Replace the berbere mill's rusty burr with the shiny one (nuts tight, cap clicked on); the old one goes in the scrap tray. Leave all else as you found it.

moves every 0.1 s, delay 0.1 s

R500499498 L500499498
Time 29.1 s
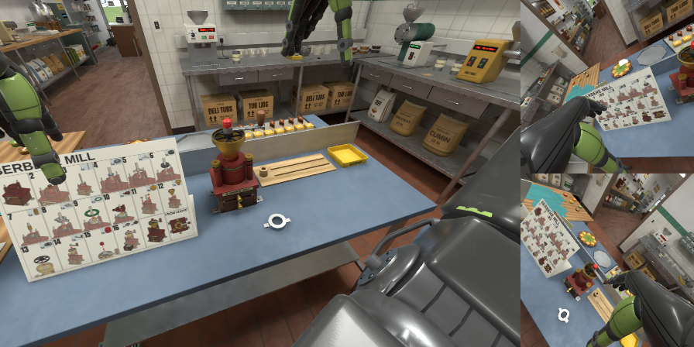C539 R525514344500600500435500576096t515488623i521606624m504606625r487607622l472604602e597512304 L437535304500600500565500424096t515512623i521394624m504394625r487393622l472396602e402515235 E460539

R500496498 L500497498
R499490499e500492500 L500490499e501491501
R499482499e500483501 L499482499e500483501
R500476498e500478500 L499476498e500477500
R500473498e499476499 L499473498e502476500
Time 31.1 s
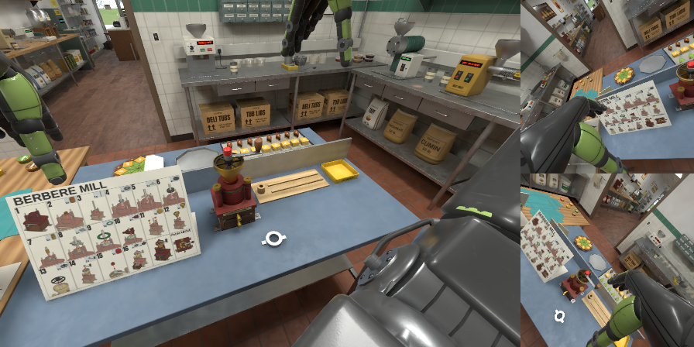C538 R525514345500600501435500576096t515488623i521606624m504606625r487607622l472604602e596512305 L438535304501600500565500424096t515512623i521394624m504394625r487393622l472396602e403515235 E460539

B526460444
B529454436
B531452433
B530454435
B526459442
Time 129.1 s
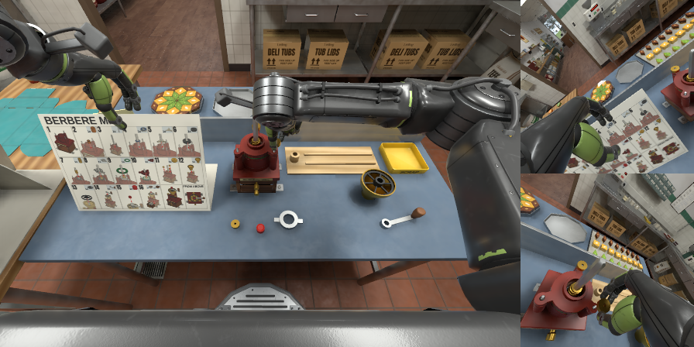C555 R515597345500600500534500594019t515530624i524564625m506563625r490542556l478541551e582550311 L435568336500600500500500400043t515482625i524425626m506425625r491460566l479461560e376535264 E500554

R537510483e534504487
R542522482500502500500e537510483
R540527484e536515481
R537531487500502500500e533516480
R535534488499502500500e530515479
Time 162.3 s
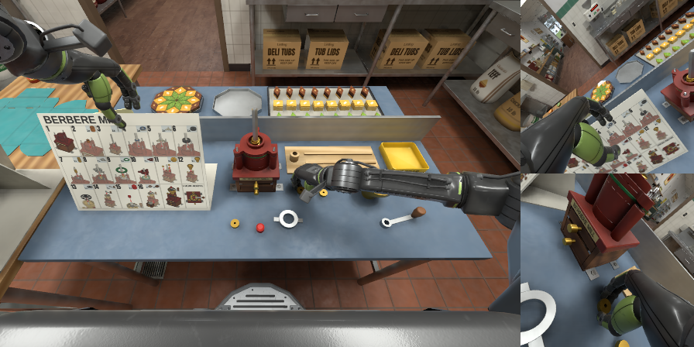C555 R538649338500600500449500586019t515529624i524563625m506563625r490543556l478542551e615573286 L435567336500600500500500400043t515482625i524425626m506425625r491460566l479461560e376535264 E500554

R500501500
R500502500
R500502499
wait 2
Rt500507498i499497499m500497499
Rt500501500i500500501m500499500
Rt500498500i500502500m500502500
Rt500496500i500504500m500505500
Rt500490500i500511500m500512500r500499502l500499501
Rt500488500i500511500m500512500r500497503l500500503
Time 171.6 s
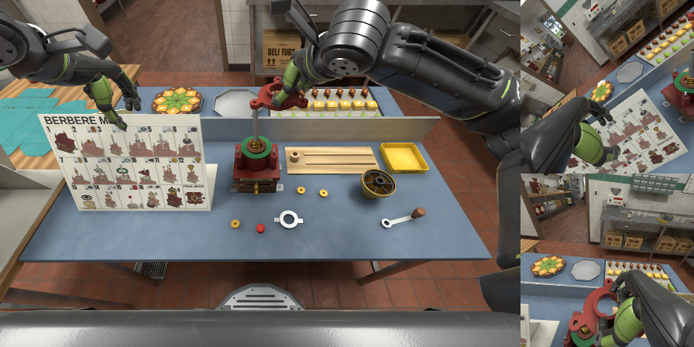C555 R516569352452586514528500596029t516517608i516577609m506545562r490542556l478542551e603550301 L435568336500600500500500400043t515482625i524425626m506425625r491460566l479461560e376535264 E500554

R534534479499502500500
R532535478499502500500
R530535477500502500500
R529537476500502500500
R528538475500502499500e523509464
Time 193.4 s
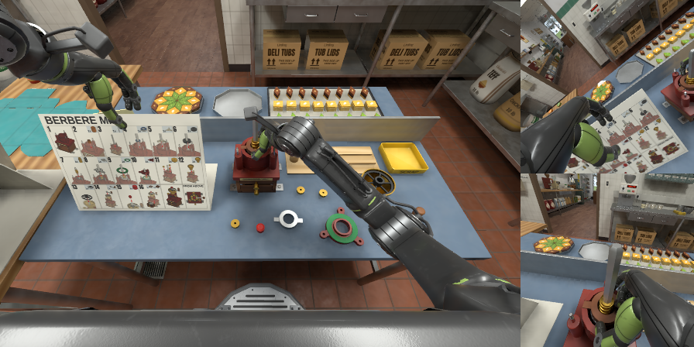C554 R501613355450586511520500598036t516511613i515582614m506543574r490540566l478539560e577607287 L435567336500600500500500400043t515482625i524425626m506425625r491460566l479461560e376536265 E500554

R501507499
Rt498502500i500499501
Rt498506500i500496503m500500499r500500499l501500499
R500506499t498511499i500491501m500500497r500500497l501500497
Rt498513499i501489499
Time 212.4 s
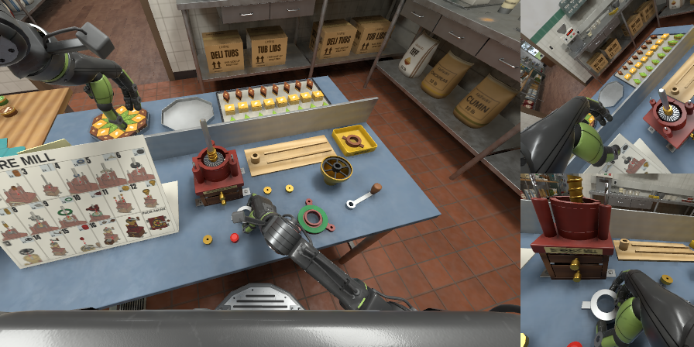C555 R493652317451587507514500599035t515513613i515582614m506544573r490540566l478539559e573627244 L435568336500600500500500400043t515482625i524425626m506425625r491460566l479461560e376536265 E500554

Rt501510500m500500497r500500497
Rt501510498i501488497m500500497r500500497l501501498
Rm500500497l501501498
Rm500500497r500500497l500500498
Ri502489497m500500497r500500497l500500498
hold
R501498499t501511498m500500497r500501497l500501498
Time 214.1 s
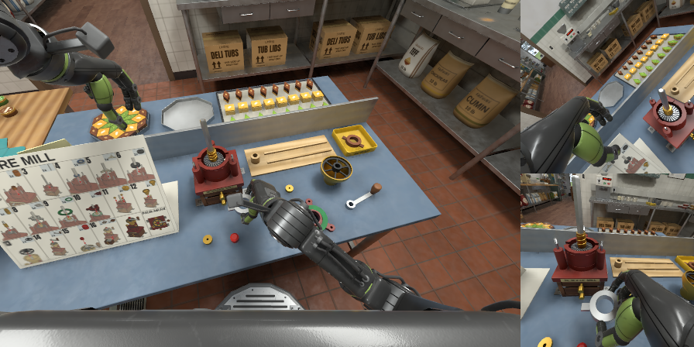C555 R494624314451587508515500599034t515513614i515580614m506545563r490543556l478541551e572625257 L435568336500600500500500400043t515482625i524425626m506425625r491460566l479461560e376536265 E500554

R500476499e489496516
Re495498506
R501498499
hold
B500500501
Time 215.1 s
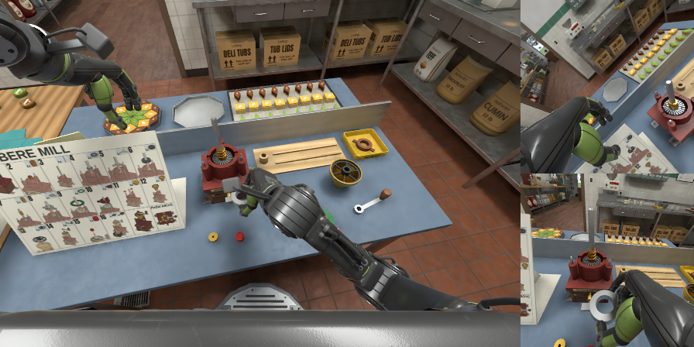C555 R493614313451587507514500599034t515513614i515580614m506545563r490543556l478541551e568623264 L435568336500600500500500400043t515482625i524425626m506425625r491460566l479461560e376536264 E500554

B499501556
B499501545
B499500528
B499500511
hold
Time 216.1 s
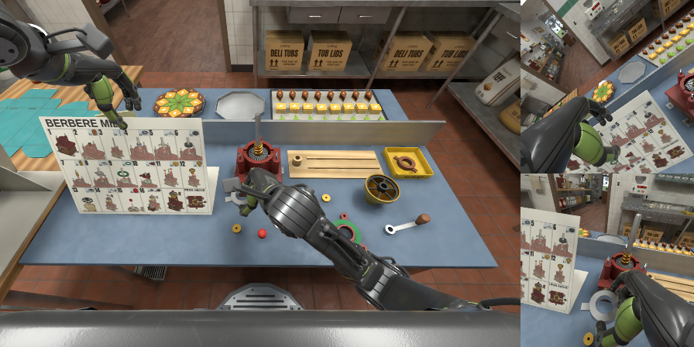C555 R494614314451587507514500599034t515513614i515579614m506545563r490543556l478541551e568623264 L435568336500600500500500400043t515482625i524425626m506425625r491460566l479461560e376536264 E500554

R495482505500501500500e490492521
R489465512e484478547
R486456517500502500500e484466560
R487455519499503500500e486458560
R491453520499503500500e490452555
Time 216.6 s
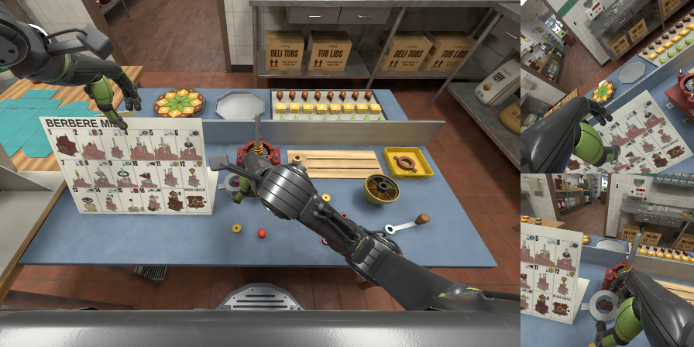C555 R489603319451587508516500599034t515513614i515579614m506545563r490543556l478541551e563614281 L435568336500600500500500400043t515482625i524425626m506425625r491460566l479461560e376536265 E500554

R495453522500503500500e495448549
R500454525500503500500e503445542
R504456527499503501500e510445534
R512460531499503501500e520446526
R519466533500503501500e528451518
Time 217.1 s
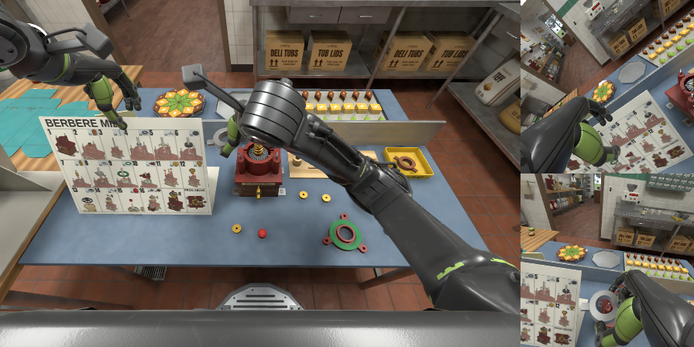C555 R487579332452587510522501598034t515513614i515579614m506545563r490543556l478541551e563586305 L435568336500600500500500400043t515482625i524425626m506425625r491460566l479461560e377536264 E500554

R528478533500503501500e533467507
R534491531500503500500e533487498
R531511524e527505492
R523528515500502500500e523518488
R513538506
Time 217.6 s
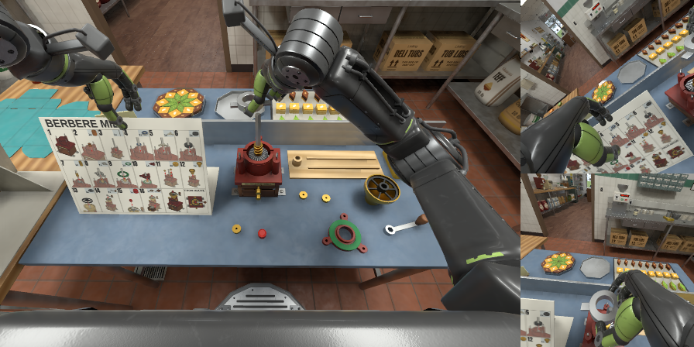C555 R500572349452587511527502596034t515513614i515579614m506545563r490543556l478541551e579573308 L435568336500600500500500400043t515482625i524425626m506425625r491460566l479461560e376536264 E500554

R504540500
R500542498
R501541499
R502536499
R502529499
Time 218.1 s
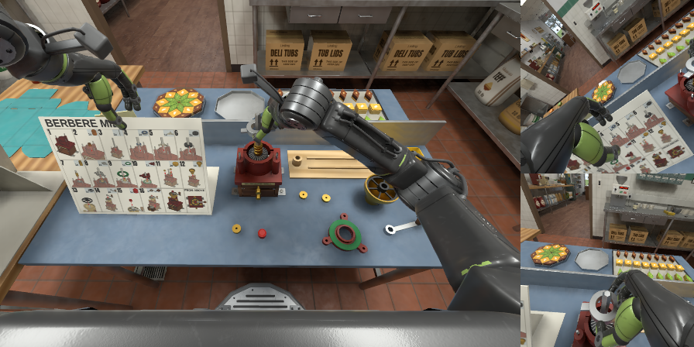C555 R503594351452587512528503596034t515513614i515579614m506545563r490543556l478541551e585586300 L435568336500600500500500400043t515482625i524425626m506425625r491460566l479461560e376536264 E500554

R501516499
hold
hold
R501498498
R501499498
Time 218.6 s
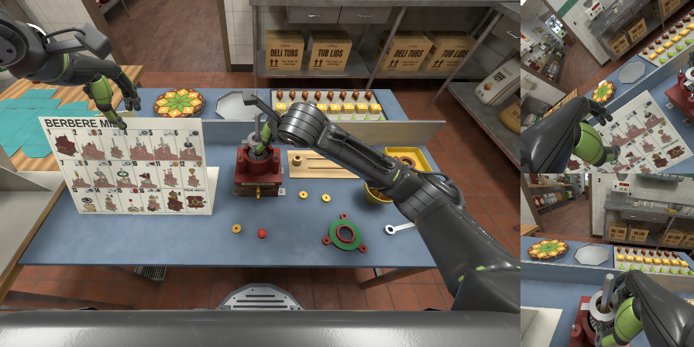C555 R503603351452587512528503596034t515513614i515579614m506545563r490543556l478541551e586590297 L435568336500600500500500400043t515482625i524425626m506425625r491460566l479461560e376536264 E500554

R502505497500503502500
R502511497500506503500
R501512497500505502500
R501511498
R501511499
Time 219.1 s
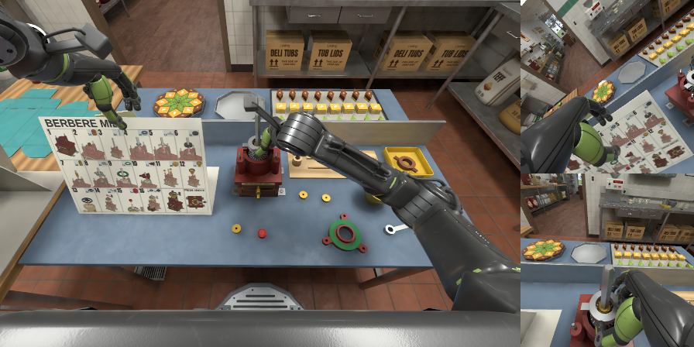C555 R503607350451586514534504594034t515513614i515579614m506545563r490543556l478541551e586594295 L435568336500600500500500400043t515482625i524425626m506425625r491460566l479461560e376536264 E500554

R501510499
R501506500
hold
R501499500500498500500
R501499499500497500500
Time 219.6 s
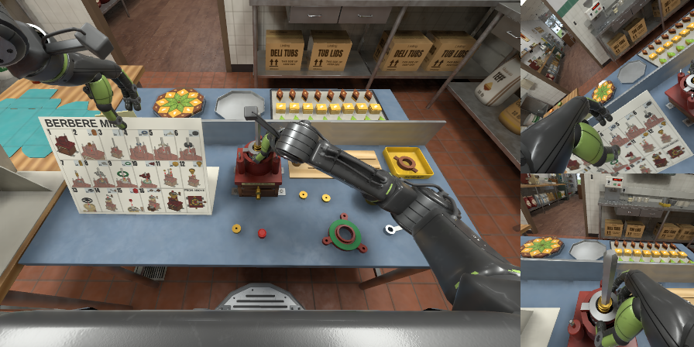C555 R503612351451586515534504594034t515513614i515579614m506545563r490543556l478541551e586596293 L435568336500600500500500400043t515482625i524425626m506425625r491460566l479461560e376536264 E500554

R502499498
R501498496
R501498496500502500500
R501499498500505500500
R500500499500505500500
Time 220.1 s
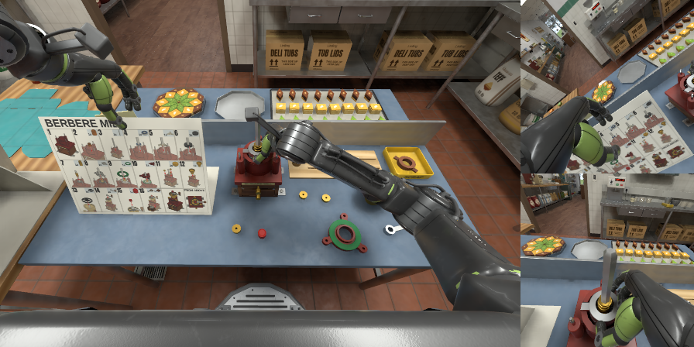C555 R503612350451586514533504595034t515513614i515579614m506545563r490543556l478541551e586596293 L435568336500600500500500400043t515482625i524425626m506425625r491460566l479461560e376536264 E500554

R500500499500503500500
R500500499
R500500500500499501500
R500500499500498501500
R501501498500498500500
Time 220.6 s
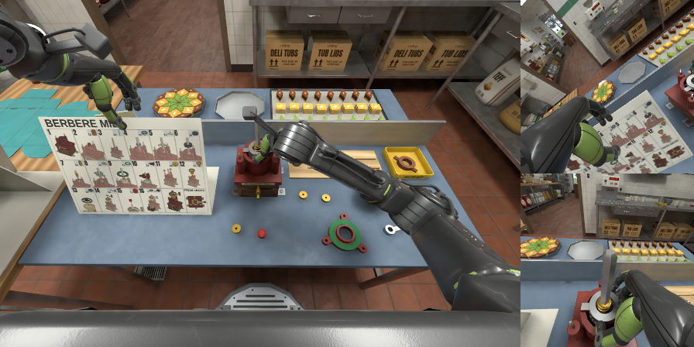C555 R503612351451586515536504593034t515513614i515579614m506545563r490543556l478542551e585596293 L435568336500600500500500400043t515482625i524425626m506425625r491460566l479461560e376536264 E500554

R501502498
R501503498
R501503498
hold
hold
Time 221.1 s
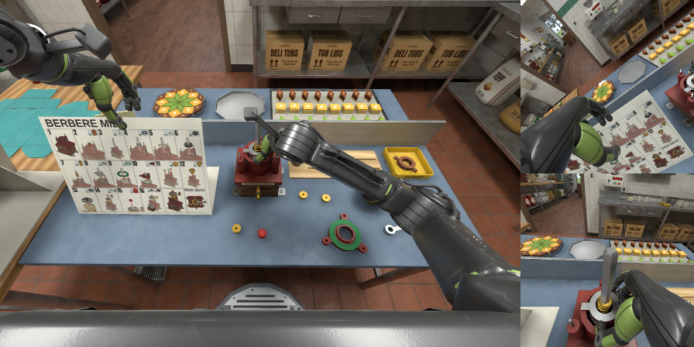C555 R503613350451586514534504594034t515513614i515579614m506545563r490543556l479542550e586596293 L435568336500600500500500400043t515482625i524425626m506425625r491460566l479461560e376536264 E500554

R500502498
hold
R500500498
R499498498
hold
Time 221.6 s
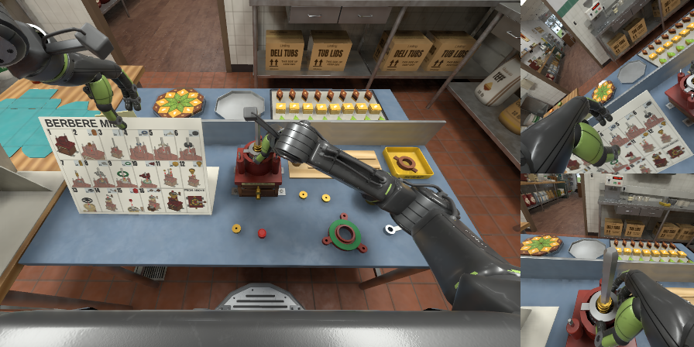C555 R503613350452586514534504594034t515513614i515579614m506545563r490543556l479542550e586596293 L435568336500600500500500400043t515482625i524425626m506425625r491460566l479461560e376536264 E500554

hold
hold
R501499498t501505500i500495499
Rt501500500i500499500
R501498498t500499501i500501501
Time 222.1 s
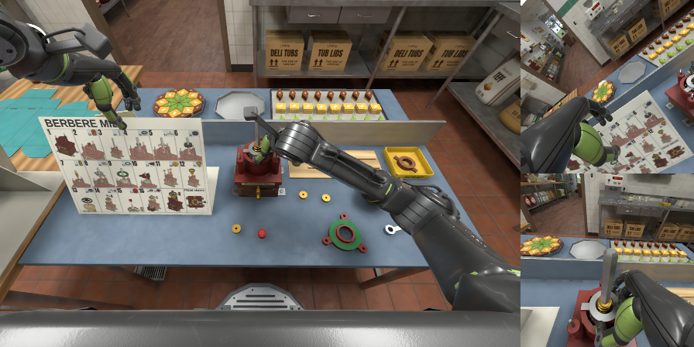C555 R503612350451586514534504594035t515512614i515580614m506545563r490543556l479542551e586596293 L435568336500600500500500400043t515482625i524425626m506425625r491460566l479461560e376536264 E500554

R501497498t500500501
R501496499
R501495499
R501493499
R501492500i500499501
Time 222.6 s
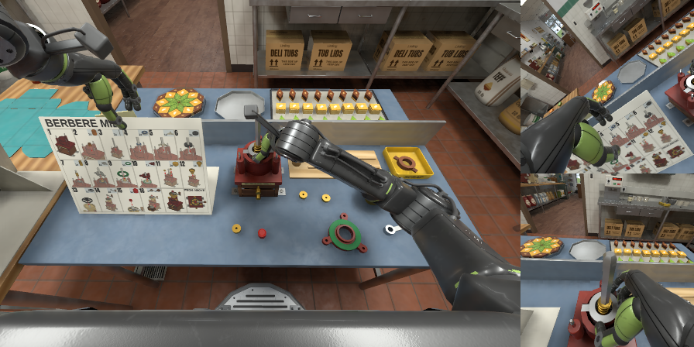C555 R503611350451586514534504594036t515512615i515581615m506545563r490543556l478541551e586596293 L435568336500600500500500400043t515482625i524425626m506425625r491460566l479461560e376536264 E500554

R501490500
R501489499t500499500i500501500m500499505r500500503l500500502
R501492499t500498500i500502500m500498507r500498506l500499503
Rm500499508r500499504l501498506
Rt500498499i500502500m500500506r500498505
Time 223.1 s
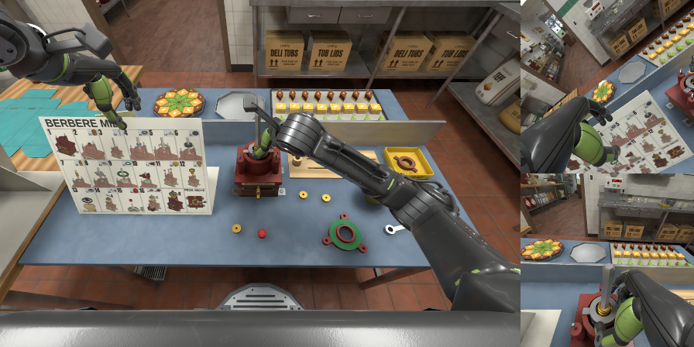C555 R503607350451586514534504594036t516511615i515582616m506543568r490542560l478541553e585594295 L435568336500600500500500400043t515482625i524425626m506425625r491460566l479461560e376536264 E500554

Rm500500505r500499504l500500503
Rt500499500i500502500r500498503l500500502
R501503499501497500500t499499501r500500502l500500502
R500507499502495499500r500500502
R500509500502495499500
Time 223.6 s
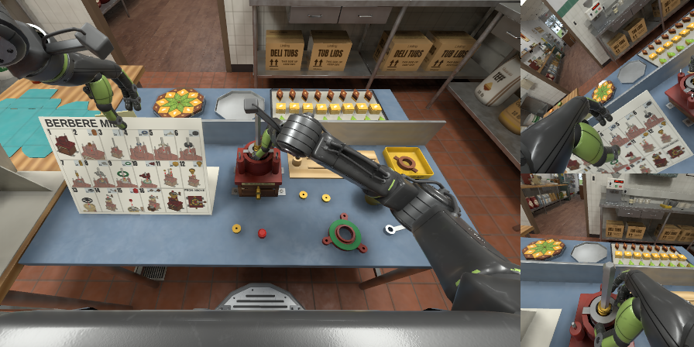C555 R503608350451586514532503595039t515509615i515584616m506543574r490540565l479540559e586594294 L435568336500600500500500400043t515482625i524425626m506425625r491460566l479461560e376536264 E500554

R500509500502494499500
R500509500502494499500
R500508500501495500500
R501505499501497500500
R501503497
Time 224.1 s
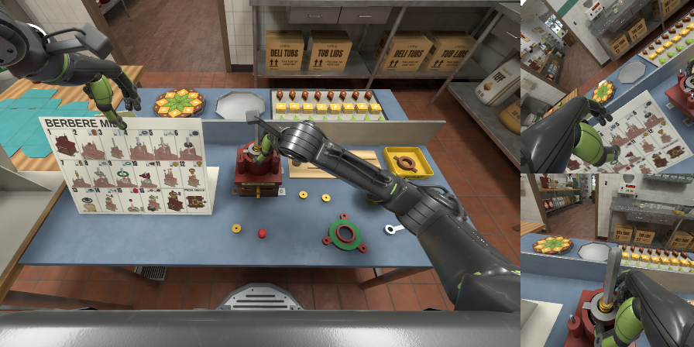C555 R502612351451586511522500598040t516509615i515584616m506543574r490540566l479540559e588596293 L435568336500600500500500400043t515482625i524425626m506425625r491460566l479461560e376536264 E500554

R501503496t498501500
R500503496
Rt497499500
hold
R501502500t496498500
R501502502t496498501i500499501
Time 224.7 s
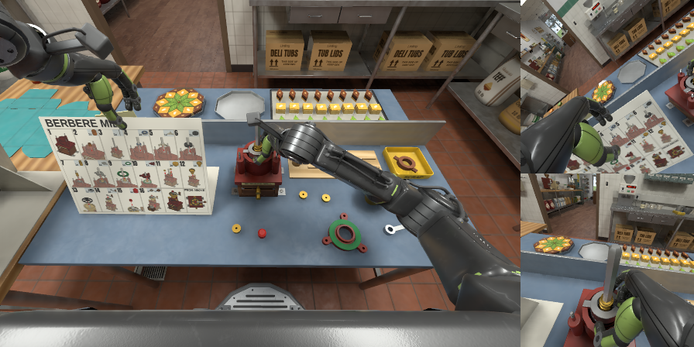C555 R502613350451586511522500598038t517511615i515585616m506543574r490540566l479540559e588596292 L435568336500600500500500400043t515482625i524425626m506425625r491460566l479461560e376536264 E500554

R501502502t496498501
R501502502t496499501
R501503502
R501503502t496501500
hold
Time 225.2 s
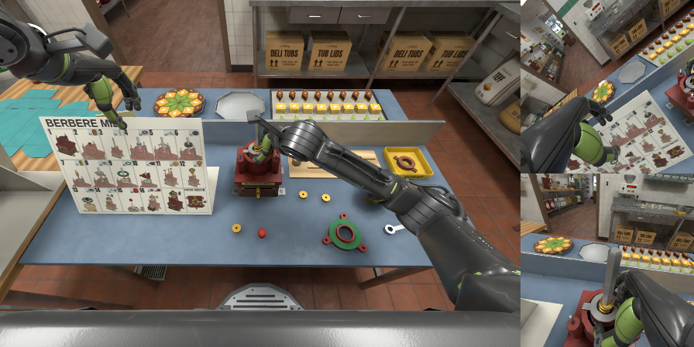C554 R502612352450586511521500598041t516507616i515584617m506543574r490540566l479540559e588596293 L435568336500600500500500400043t515482625i524425626m506425625r491460566l479461560e376536265 E500554

Rt496502500
R501504498
R502503496t496503500
R502500497e502497501
R502496498
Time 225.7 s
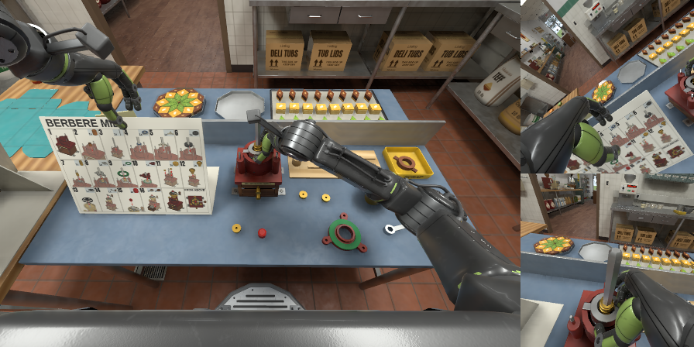C555 R502612352450586511521500598039t515509616i515584617m506543574r490540566l479540559e588596293 L435568336500600500500500400043t515482625i524425626m506425625r491460566l479461560e376536265 E500554

R501491498
R501488498
R500491498t503499500
R500496499
hold
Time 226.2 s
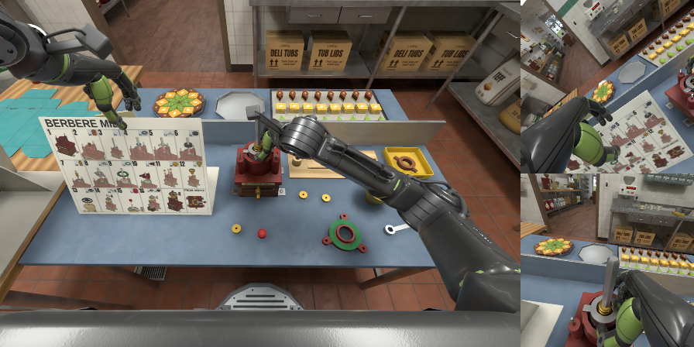C555 R502609351451586511522499598038t512510616i515584617m506543574r490540566l479540559e588594294 L435568336500600500500500400043t515482625i524425626m506425625r491460566l479461560e376536264 E500554

hold
R502503499
R502507499
R501510499499499500500
R501509499
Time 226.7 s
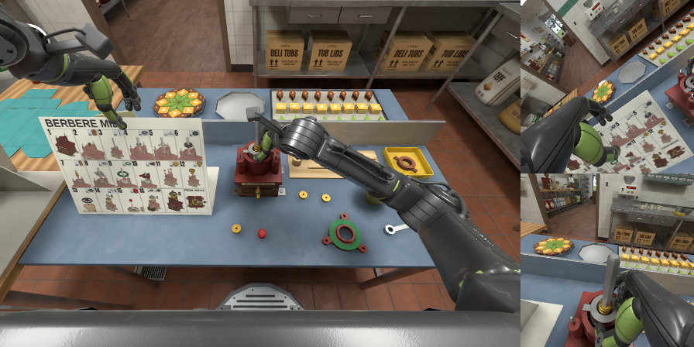C555 R503611351451586511522500598039t514509616i515584617m506543574r490540566l479540559e588594293 L435568336500600500500500400043t515482625i524425626m506425625r491460566l479461560e376536264 E500554

R501505498500500500500
R501503496i500501500
hold
R500503496
Rt499497500i499500499
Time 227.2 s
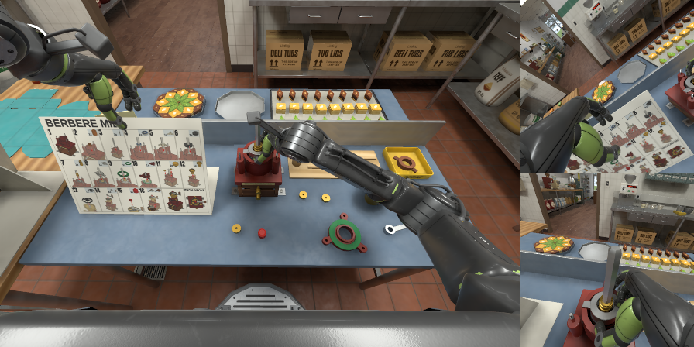C555 R503613351451586511521500598038t516511615i516585617m506543574r490540566l479540559e589595292 L435568336500600500500500400043t515482625i524425626m506425625r491460566l479461560e376536264 E500554

hold
R501502499t499496500
R501502501
R501502502t498495501i499500501
R500502502
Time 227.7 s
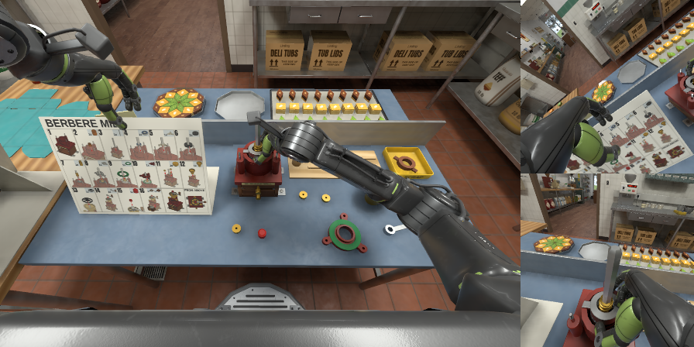C555 R503613351451586511521500598038t516510615i515584615m506543574r490540566l479540559e589595293 L435568336500600500500500400043t515482625i524425626m506425625r491460566l479461560e376536264 E500554

R500502502
hold
Rt499499500
Rt499500500i500502501
R501503497i500503501
R501502496
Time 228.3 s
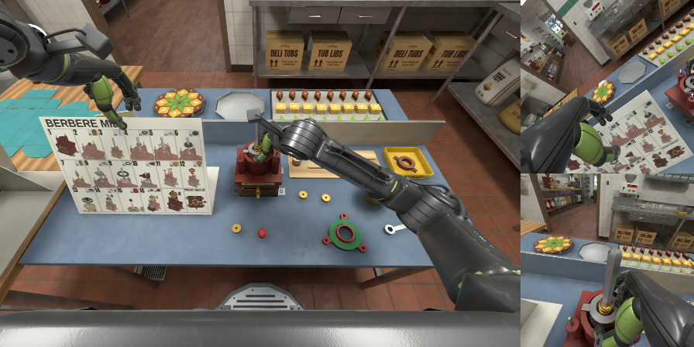C555 R502613352451586511521500598041t515507615i515583616m506543574r490540566l479540559e588595293 L435568336500600500500500400043t515482625i524425626m506425625r491460566l479461560e376536265 E500554

R500499496t499500500
R500495497t499500500
R501490498
R501488499i500500499
R501492498t501501500i500499499
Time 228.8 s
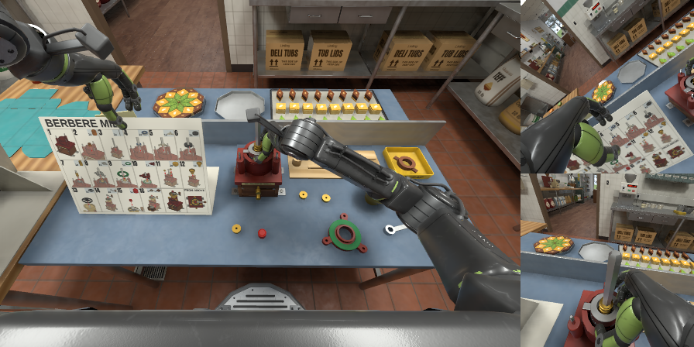C555 R503611351451587510521500598041t514509615i515586617m506543574r490540566l479540559e588594293 L435568336500600500500500400043t515482625i524425626m506425625r491460566l479461560e376536264 E500554

hold
Ri500499500
hold
hold
R501503500
R501507500
